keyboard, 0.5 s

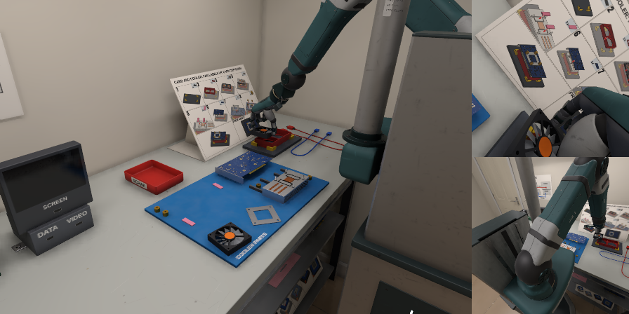R 105 392 1058, 12 98 16, -80 0 60, 45, tips 15 5 124, 15 85 125, 6 45 62. Base. Camera 478, 1 43 90, 100 -2 0

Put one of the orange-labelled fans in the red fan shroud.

> x15 B 56 0 -0.1
